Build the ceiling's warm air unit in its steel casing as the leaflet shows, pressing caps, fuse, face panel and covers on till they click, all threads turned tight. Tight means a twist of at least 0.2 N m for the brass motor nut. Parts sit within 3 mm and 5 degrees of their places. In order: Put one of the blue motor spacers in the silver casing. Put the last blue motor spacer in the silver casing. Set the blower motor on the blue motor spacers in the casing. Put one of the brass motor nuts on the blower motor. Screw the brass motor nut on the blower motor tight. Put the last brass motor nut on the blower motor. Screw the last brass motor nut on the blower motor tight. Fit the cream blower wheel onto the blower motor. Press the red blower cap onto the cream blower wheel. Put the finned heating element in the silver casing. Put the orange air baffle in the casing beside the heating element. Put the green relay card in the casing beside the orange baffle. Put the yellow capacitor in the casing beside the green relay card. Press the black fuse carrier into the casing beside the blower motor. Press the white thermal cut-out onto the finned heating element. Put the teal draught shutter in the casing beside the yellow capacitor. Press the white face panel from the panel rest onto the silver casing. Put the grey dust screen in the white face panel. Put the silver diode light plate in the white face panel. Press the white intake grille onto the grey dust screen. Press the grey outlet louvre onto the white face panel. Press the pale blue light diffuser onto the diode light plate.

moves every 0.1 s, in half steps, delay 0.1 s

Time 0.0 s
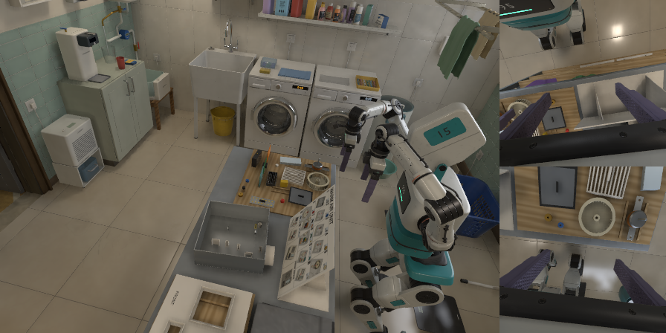C538 R631726555500600500525500597128e690671600 L629702478500600500475500403128e657658412

hold
R500496500 L500496500
R500484500e500484500 L500484500e500484500
R500470500e500468500 L500470500e500468500
R500458500e500458500 L500458500e500460500
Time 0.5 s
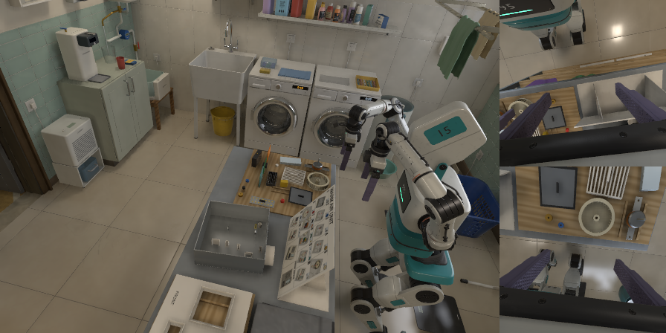C538 R631724555500600500525500597128e690670600 L628699478500600500475500403128e657657413

R500450500e499458497 L500450500e501458503
R500452500e501458498 L500452500e501458503
R500458500e500460500 L502456501e500460500
R500460500e500460500 L500460500e500460500
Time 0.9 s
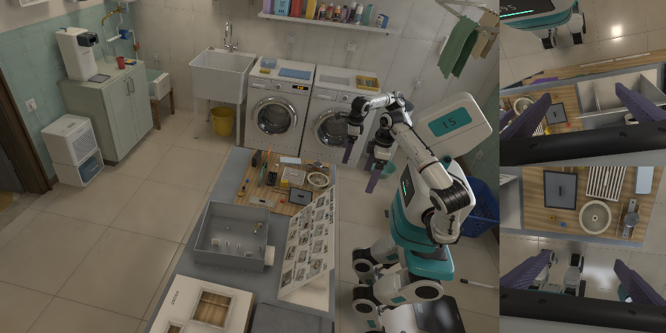C538 R631713555500600500525500597128e690660600 L629689478500600500475500403128e657648413

R500462500e500460500 L498462499e500460500
R500460500e500460500 L500462500e500460500
R500460500e500460500 L500462500e500460500
R500462500e500460500 L500462500e500460500
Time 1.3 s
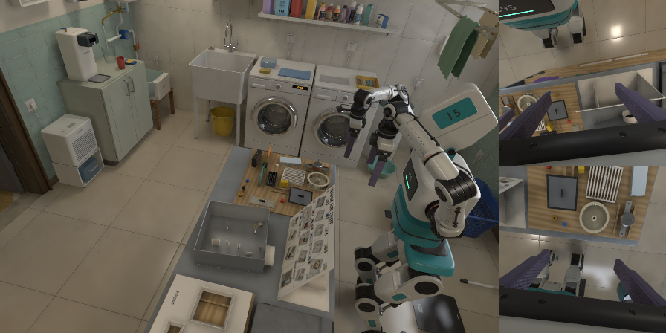C538 R631703555500600500525500597128e690649600 L629679478500600500475500403128e657637413

R500464500e499462502 L500462500e500460500
R500470500e499462502 L500468500e499462497
R500482500e499472502 L500482500e498472495
hold
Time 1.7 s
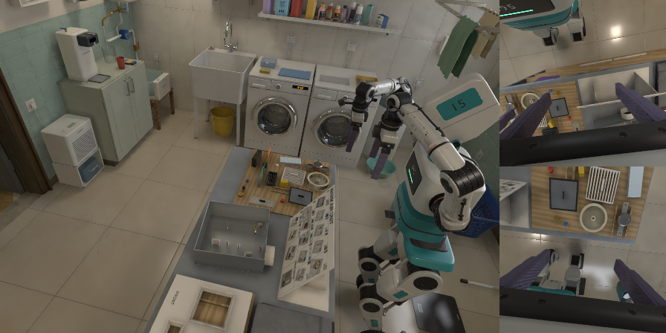C538 R631697555500600500525500597128e690642600 L629672478500600500475500403128e657629412

hold
hold
hold
hold
B500500498
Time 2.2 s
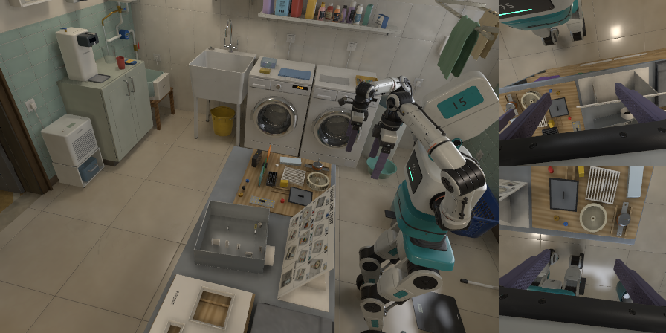C538 R631697555500600500525500597128e690642600 L629673478500600500475500403128e657629412

B500500494
B501500487
B501500480
L499500502 B501500473
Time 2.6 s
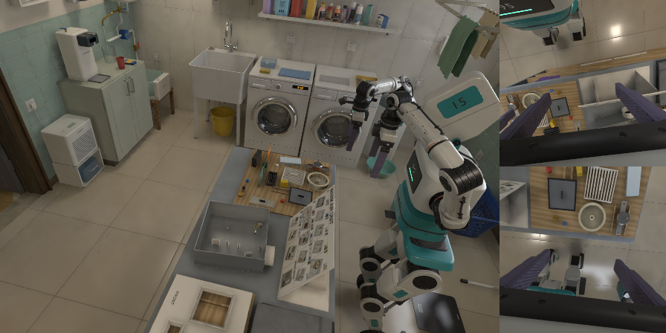C538 R632697557500600500527500596128e692642601 L628672480500600500473500404128e655629414

B502500467
R502500501 B502500460
L499500502 B502500454
B503500449
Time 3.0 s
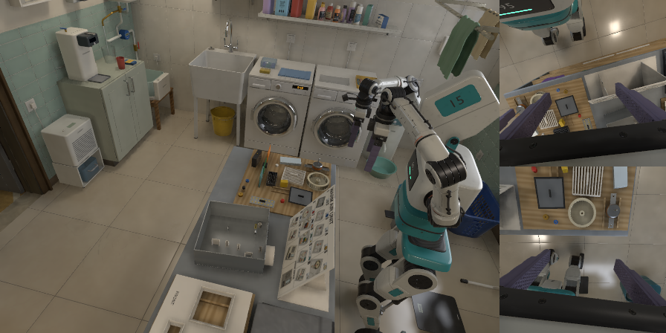C538 R638697566500600500536500593128e702642604 L627672489500600500463500407128e647629421

B503500444
B503500439
R502500501 L502500501 B503500434
B504499430
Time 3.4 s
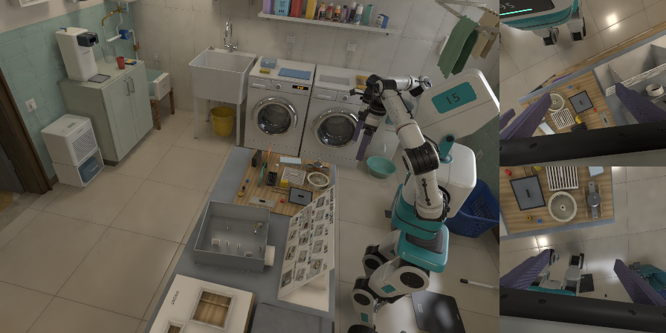C538 R651697579500600500552500586128e721642606 L626673506500600500448500415128e635629435

B504499426
B504500423
B504500421
B504500419
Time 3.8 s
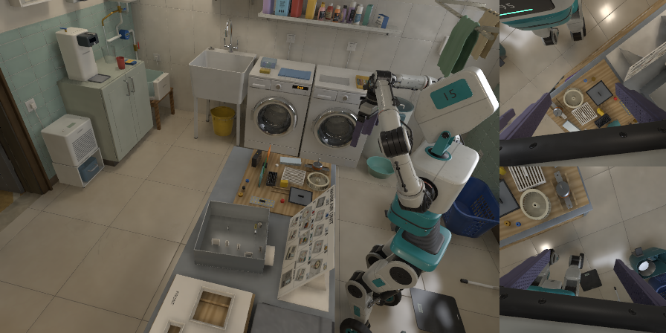C538 R671697593500600500570500572128e745642604 L631673528500600500430500428128e623629456

B504500418
B504500417
B504499417
B504499417
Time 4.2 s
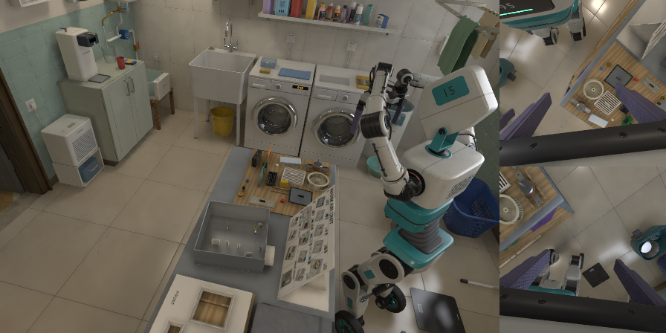C538 R696697603500600500585500552128e770642595 L641673549500600500415500448128e615629483

B504500418
B504500419
B504500421
B504500424
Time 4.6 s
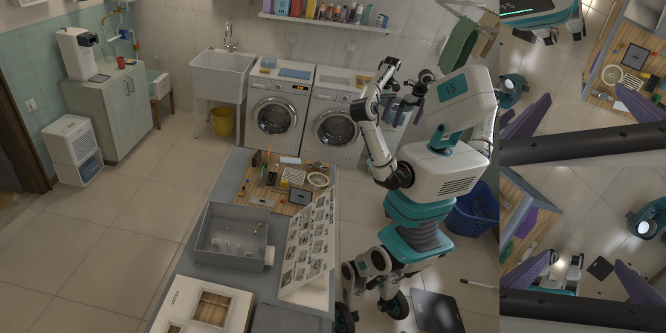C538 R724697606500600500596500529128e793642579 L656672568500600500404500471128e615629510

B504500428
B504499431
B503499435
B503500440
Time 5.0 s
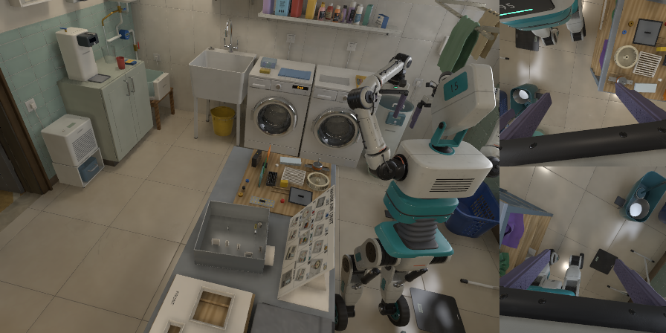C538 R750697603500600500600500504128e812642557 L676672583500600500400500496128e622629539

B503500445
B503500450
B502500456
B502500462
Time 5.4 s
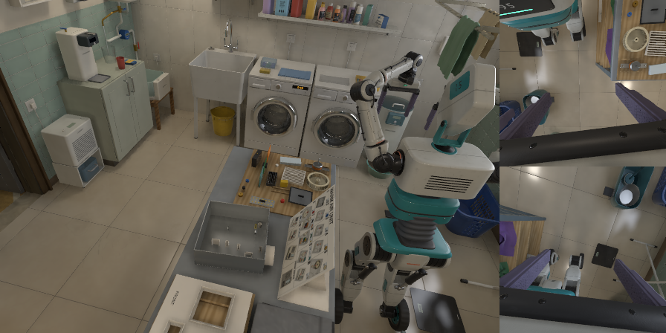C538 R765697598500600500599500490128e819642546 L689672589500600500401500511128e628629551

L498500499 B501500468
B501500474
R499500502 B501500481
B501500488
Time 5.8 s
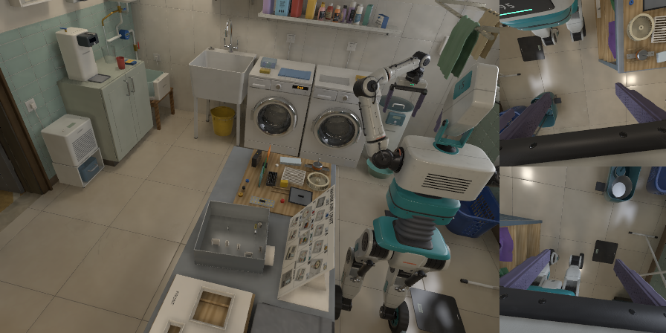C538 R775697593500600500598500479128e823642536 L698673591500600500402500521128e634629560

R497500501 L497500501
B504500500
B511500501
B520500500
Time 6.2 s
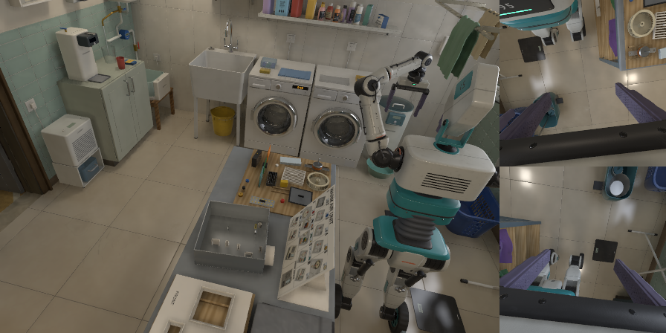C538 R777697592500600500597500478128e824642536 L699672593500600500403500523128e635629564

B529500500
B537500500
B544500500
B550500500
